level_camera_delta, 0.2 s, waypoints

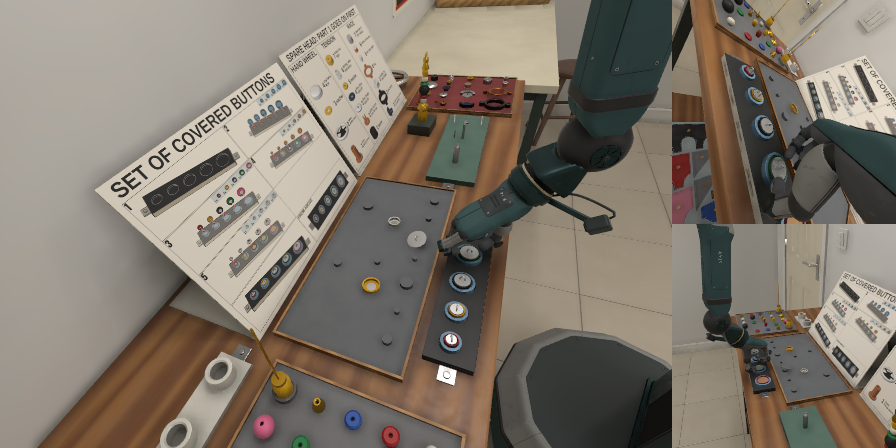R 172 453 391, -6 98 21, -99 -3 -15, 18, tips 17 23 106, 17 71 108, 6 43 70. Camera 474, -8 68 73, 99 12 0

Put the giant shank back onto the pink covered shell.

R500498500500500500501t500500500i500500500m500501503
